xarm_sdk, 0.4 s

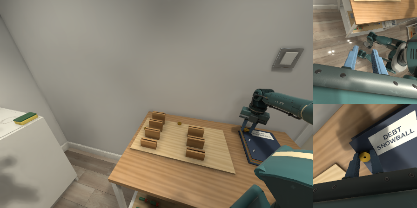R 306 -718 836, 0 0 -100, -92 -39 0, 25. L 399 209 1132, -6 -56 -83, -91 -32 27, 32. Base. Head -28 30. Camera 109 -43 1282, 76 -41 -50, -48 -88 0
right.set_servo_cartesian([306.3, -717.8, 836.2, 179.8, 0.1, -66.9])
right.set_gripper_position(191)
left.set_servo_cartesian([399.0, 208.8, 1132.3, 161.6, -29.3, -61.5])
left.set_gripper_position(250)
base.move(0.0, 0.0, 0.0)
head.move(-28.5, 29.8)

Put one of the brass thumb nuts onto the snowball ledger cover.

right.set_servo_cartesian([305.8, -718.6, 835.3, 179.6, -0.4, -120.1])
right.set_gripper_position(0)
left.set_servo_cartesian([399.3, 208.2, 1132.1, 161.6, -29.3, -61.5])
